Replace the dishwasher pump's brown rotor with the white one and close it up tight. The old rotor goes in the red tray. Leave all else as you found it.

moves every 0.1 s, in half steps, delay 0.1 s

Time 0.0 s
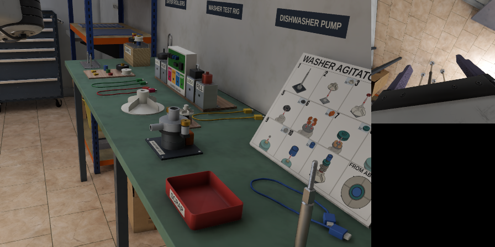C521 R376557370513599494448501415110e412517452

hold
R506500505500502500500
R514500513500504500500
R530502527502510501500
R547504541504516502500
R565504555504520500500
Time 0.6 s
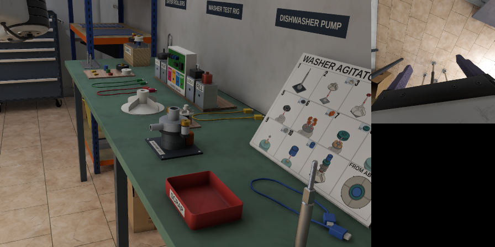C521 R381557374512599494444502417110e414517455

R575504567504524500500
R581506574504526500500
R585506575504528502500e531510597
R585506575504528500500e521498599
R585504575506528501500
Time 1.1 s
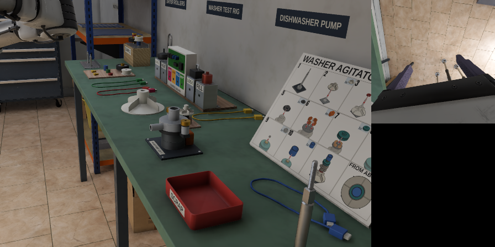C521 R401559392510599494426504432110e423521476

R583506574506528501500
R585506573504526502500
R585506575504526500500e498496587
R585506575504528500500e494492583
R585504575504528500500
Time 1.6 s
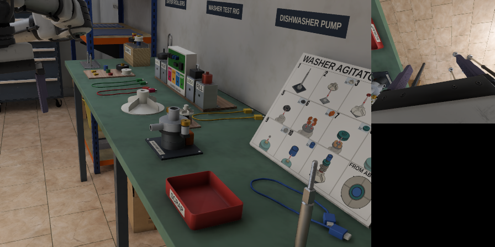C521 R423560411509600496412506453110e426523499

R585506575504528502500
R585506575504528502500e489504563
R583506574504528502500e485492559
R583504574504528500500e486496551
R585506575504528500500
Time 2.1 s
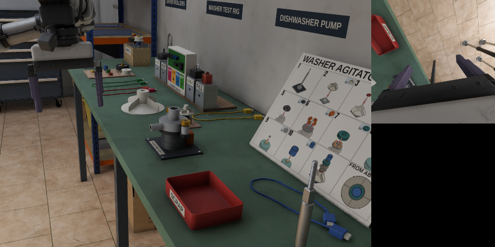C521 R444561431506600497403505476110e423523518

R585506575504528502500
R585506575504528502500
R583506574504528502500e485488528
R583508574504528502500e488488521
R583504574502528501500e494496513
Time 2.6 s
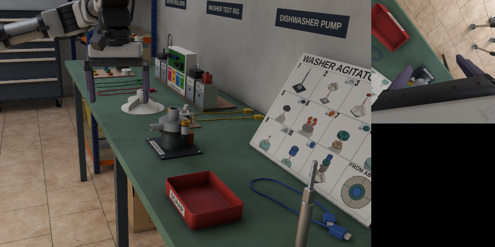C521 R466563450503600498400503501110e420525527

R585506573502528501500e499510508
R585506575504528500500e503510499
R583506574504528502500
R582506572504526502500
R578508570502526501500
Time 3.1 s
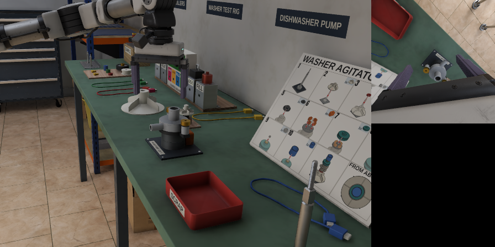C521 R488564469501600499404501526110e420526528

R569506562502524501500
R557504550502520501500
R536502532503512499500
R516502514
R504500502
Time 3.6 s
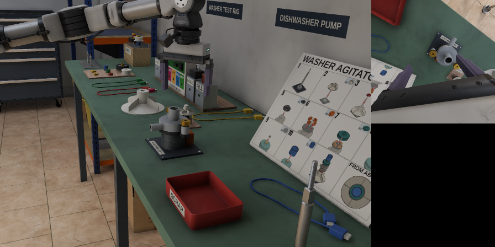C521 R502565482500600500409500542110e423527521

R501498498500500500500
hold
hold
R500502500500502500460
R500504500500510500460
R500508500500522500460
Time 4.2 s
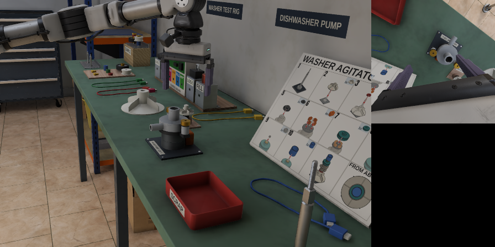C521 R503565482500600500409500542110e423527521

R500516500500544500500
R500522500500564500500
R500530500502582501460
R500534500502594501460
R500534500500598500500
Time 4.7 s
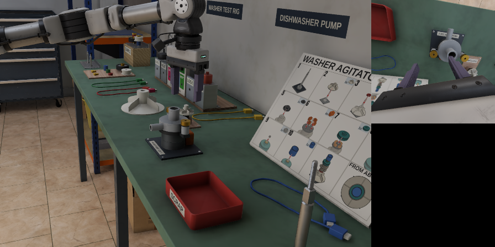C521 R503570482500600500437500577067e423530522

R501532503500594500500
R501526503500580500500
R500522500502562501500
R500510500500534500500
R501504498500512500500
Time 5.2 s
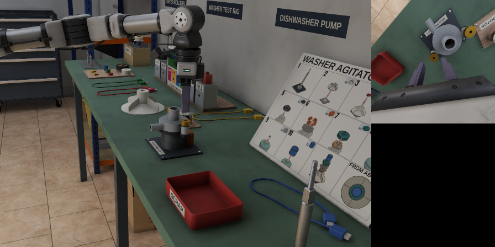C521 R503577483500600500507500600041e423534524

R500500500
hold
R500500500500500500500
R500506500500506500500
R500516500500514500500
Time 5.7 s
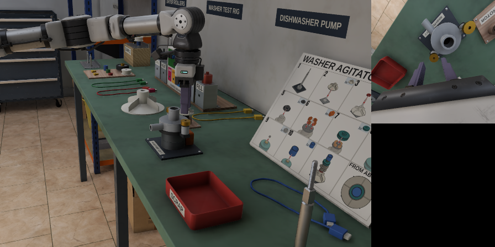C521 R503578482500600500512500599041e423534524

R501530503500520500500
R501540503500522500500
R501540503500516500500
R499532502500508500500
R499518502
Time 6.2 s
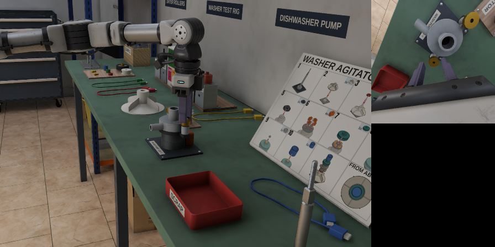C521 R503585483500600500527500596041e423538525

hold
hold
R500500500500500500460
hold
hold
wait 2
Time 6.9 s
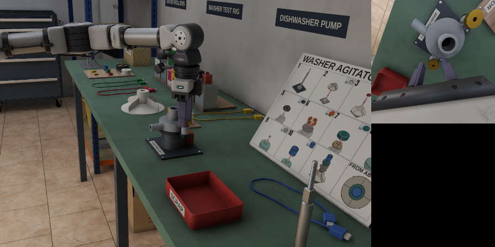C521 R503588483500600500528500596037e423539526

hold
hold
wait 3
R501500498500456500500
R501500498500410500500
R501500498500388500500
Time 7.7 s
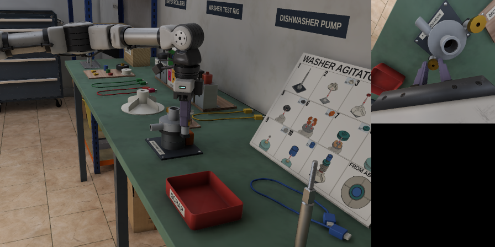C521 R503588483500600500508500600025e423539526

R501500498498386499500
R500500500498386499500
R500500500499386497500
R500500500499386497500e501508503
R500498500499386497500
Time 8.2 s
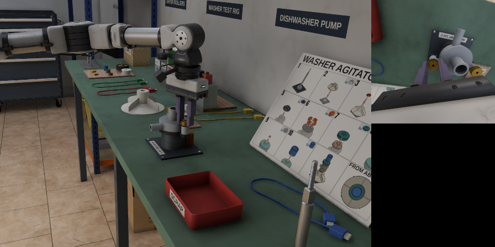C521 R503588483500600501420499560025e424538525

R500500500499386497500
R500500500499386497500
R499500502500386496500
R497500501500386496500
R497498501500386496500
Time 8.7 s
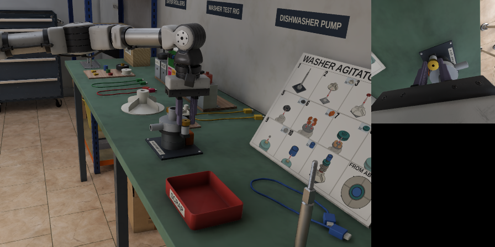C521 R503588483499600500407499463025e424539525

R497498501501386498500
R497498501501386498500
R496498500501386498500
R496498500501388498500
R496498500500388500500
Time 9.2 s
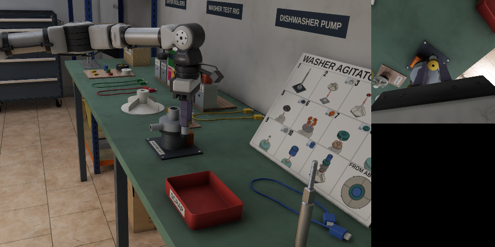C521 R503588483500600500483500401025e423538525

R496498500500386500500
R496498498500386500500
R496498498500386500500
R496498498498386499500
R496498498498386499500
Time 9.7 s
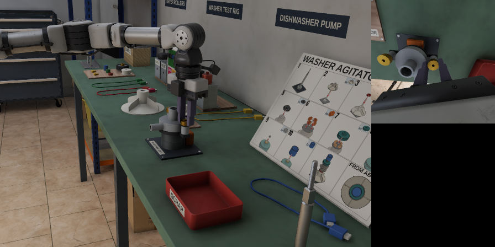C521 R503588483500600501575501434025e424538525

R497498497499386497500
R497498497499388497500
R497498497499388497500
R499498497499386497500
R499498497500392496512
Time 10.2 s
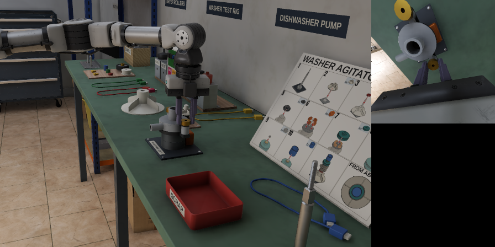C521 R503588483499600500596501529025e424537525

R499498497500426496500
R499498497499462497500
R499498497501486498500
hold
hold
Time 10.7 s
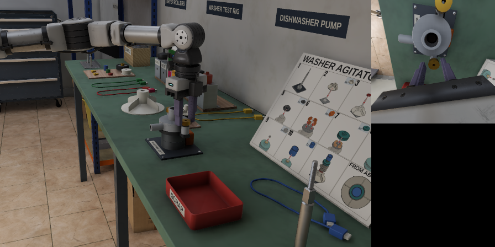C521 R503587483499600500572500569037e423536525

R502502501
hold
hold
hold
R500500500500546500500
R500500500500590500500
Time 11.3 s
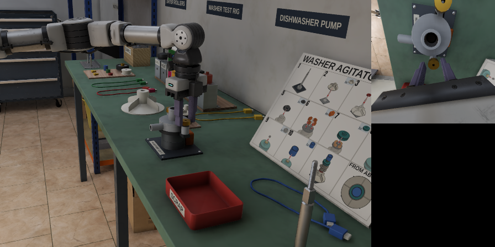C521 R503588483500600500574500567037e423536525

R500500500500612500500
R500500500500614500500
R500500500502614501500e500510500
R499500502502614501500
R500500500502614501500
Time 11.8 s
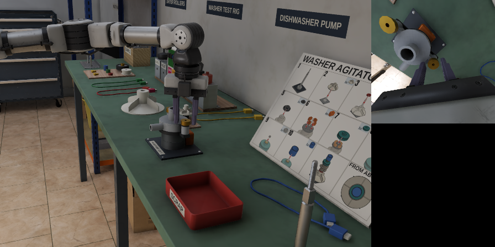C521 R503588483500600500597500475037e423537526

R500498500500614500500
R500500500499614502500
R500502500501612503500
R500502500502612501500
R500500500500614500500
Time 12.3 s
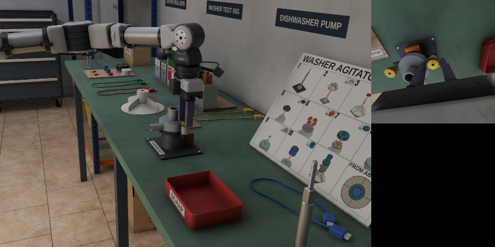C521 R503588483500600500529500404037e423538525

R500498500500614500500
R500500500502614501500
R500500500502614501500
R500500500499614502500
R500500500499614502500
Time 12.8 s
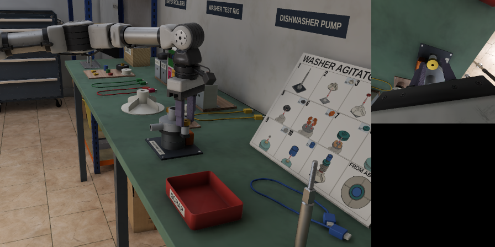C521 R503587483500600501434501425037e423538525

R500500500502614501500
R500500500502614501500
R500500500500612500500
R500500500499612502500
R500500500502614501500
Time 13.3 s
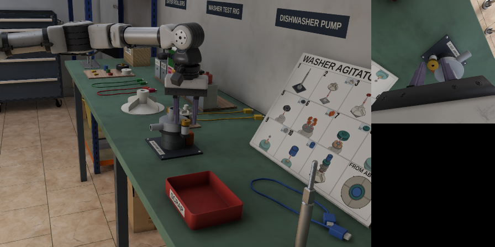C521 R503587483500600500401500516037e423538526

R500500500502614501500
R500500500500614500500
R499500502499614502500
R500500500502614501500
R500500500502614501500
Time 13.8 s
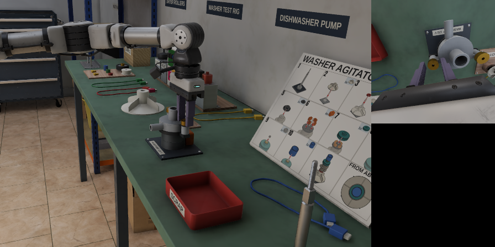C521 R503587483500600500463500593037e423538526

R500500500502608501462
R500500500500574500500
R500500500500538500500
R500500500500514500500
Re503508497
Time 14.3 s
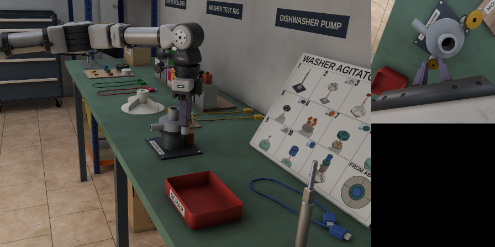C521 R503587483500600500528500596026e423538526

hold
hold
hold
hold
R501500498500454500500
R501500498500410500500
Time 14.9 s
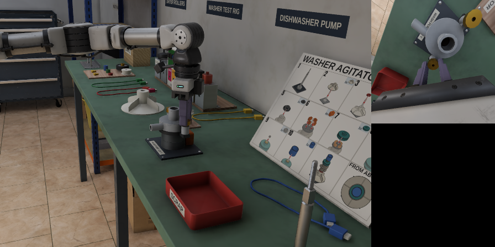C521 R503587483500600500526500597026e423539526

R501500498500388500500
R500500500498386499500
R500500500498386499500
R500500500499386497500
R500500500499386497500
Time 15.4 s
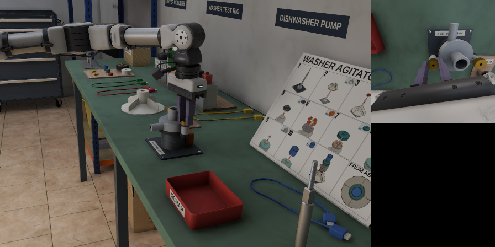C521 R503587483500600501434499575026e424539525

R500500500499386497500
R500500500499386497500
R500500500499386497500
R498500499500386496500
R497500501500386496500
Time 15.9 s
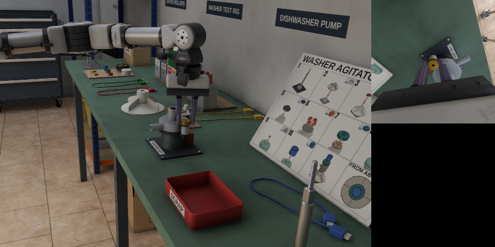C521 R503587483499600500402499482026e424538524

R497500501500386496500
R497500501501386498500
R497500501501386498500
R497500501501386498500
R496500500501386498500e500504504
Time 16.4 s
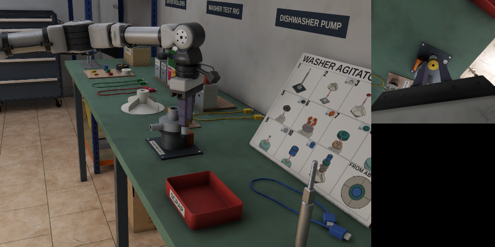C521 R503587483500600500464500407025e423538525

R496500500500386500500
R496500498500388500500
R496500498500388500500
R496500498500386500500
R496500498500386500500
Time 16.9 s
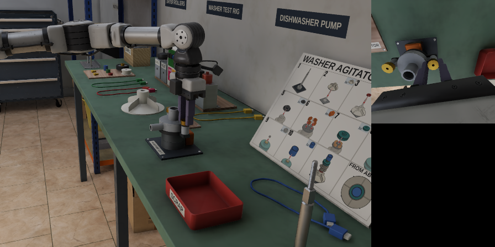C521 R503587483500600500560500420025e423538525

R496500498498386499500
R497500497498386499500
R497500497499386497500
R497500497499388497500
R499500497499388497500
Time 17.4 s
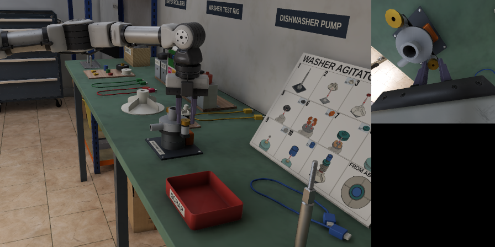C521 R503587483499600501600500509025e423537525

R499500497499392497512
R499500497499424497500
R499500497499462497500
R499500497501486498500
hold
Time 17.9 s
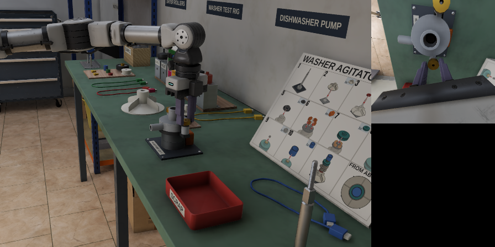C521 R503587483499600500573501569035e423536525

hold
hold
hold
hold
R500500500500546500500
R500500500500592500500
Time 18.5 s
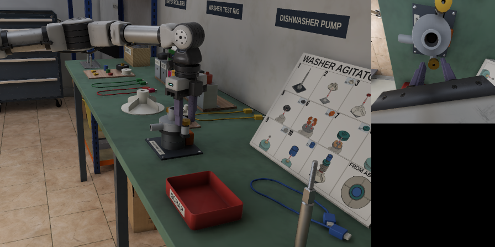C521 R503587483500600501572500569037e423536525

R500500500500612500500
R500500500500612500500
R500500500502614501500
R500500500502614501500
R500500500502614501500
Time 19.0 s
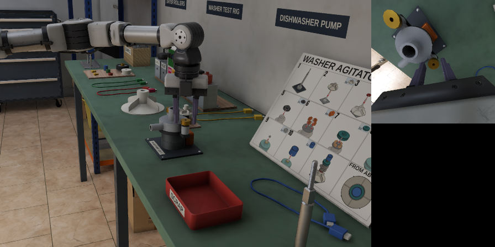C521 R503587483500600500599500485037e423537526

R502500501499614502500
R500500500499614502500e500510500
R500502500502614501500
R500502500502614501500
R500500500500614500500
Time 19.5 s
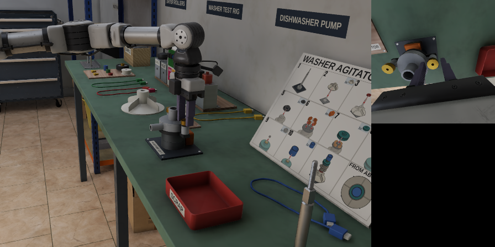C521 R503587483500600500539500408037e423538525

R500500500500614500500
R499500502502614501500
R500500500502612501500
R500500500501612503500
R500500500499614502500
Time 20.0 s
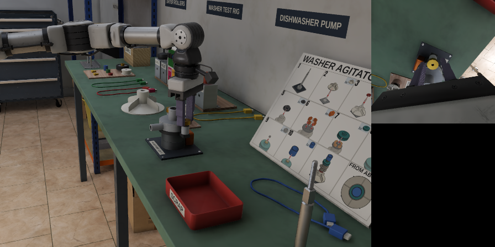C521 R503587483500600501442501419037e423538526

R500500500499614502500
R500500500500614500500
R500500500502614501500
R500500500502614501500
R500500500502614501500
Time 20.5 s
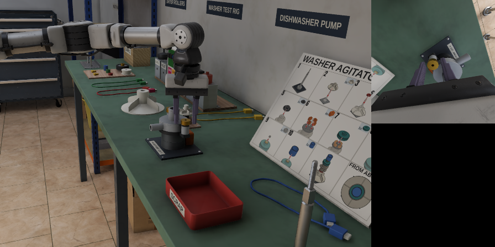C521 R503587483500600500400500507037e423538526

R500500500500614500500
R500500500499614502500
R500500500501612503500
R500500500502612501500
R500500500500614500500
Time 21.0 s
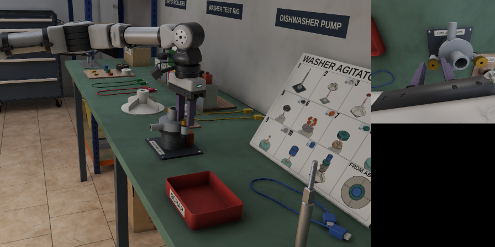C521 R503587483500600500453500588037e423538525

R500500500500608500462
R500500500502576501500
R500500500502538501500
R500500500500514500500
hold
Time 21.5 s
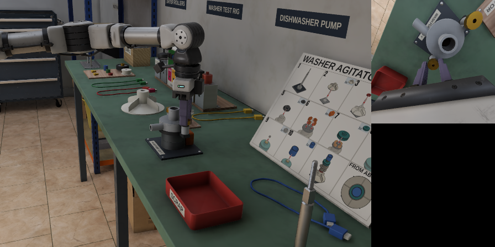C521 R503587483500600501526499596026e423538525

hold
hold
hold
R501500498498454499500e499506502
R501500498498410499500
R501500498498388499500
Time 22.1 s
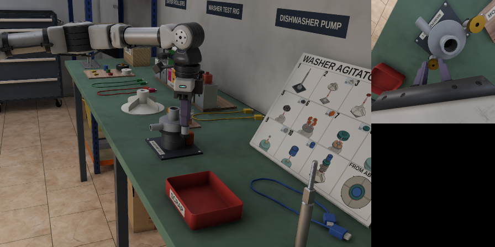C521 R503587483500600501508499600026e423539525

R501500498499386497500
R500500500499386497500
R500500500499386497500
R500500500499386497500
R500500500499386497500
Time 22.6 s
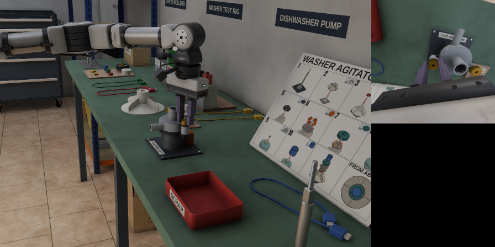C521 R503587483499600501419499559026e424538525

R500500500499386497500
R500500500500386496500
R498500499500386496500e498508510
R497500501500386496500
R497500501500386496500
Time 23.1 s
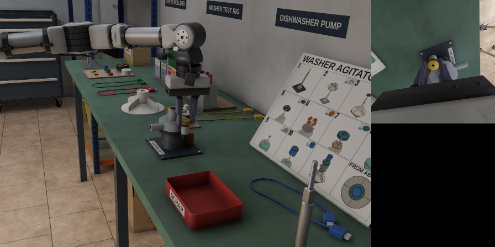C521 R503587483499600500407499462026e424538524

R497500501502388496500
R497500501501388498500
R497500501501386498500
R496500500501386498500
R496500500501386498500
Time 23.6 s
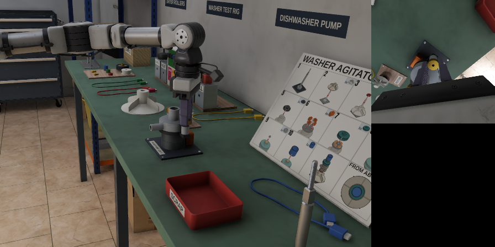C521 R503587483500600499483499401026e424539525

R496500498500386500500
R496500498500386500500
R496500498500386500500
R496500498500386500500
R496500498498386499500
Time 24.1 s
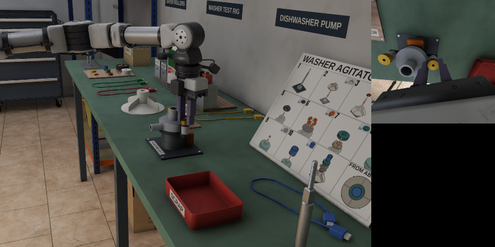C521 R503587483500600500575500434026e423538525

R496500498498388499500
R497500497498388499500
R497500497499386497500
R499500497499386497500
R499500497499394497512
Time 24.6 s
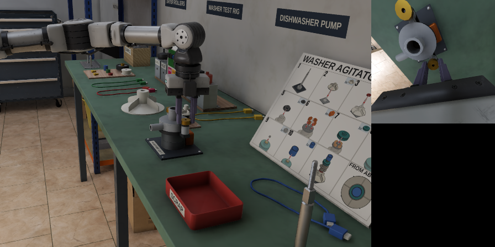C521 R503587483499600501596500529026e423537525

R499500497499426497500
R499500497499460497500
hold
hold
R502500501501500498500
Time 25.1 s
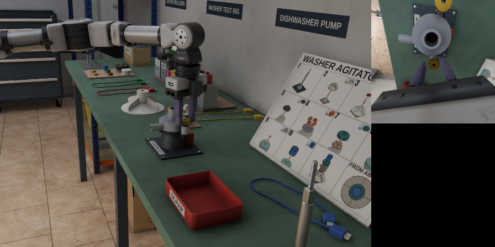C521 R503587483500600500572500569038e423536525

hold
hold
hold
R499500502500546500500
R499500502500590500500
R500500500501612503500
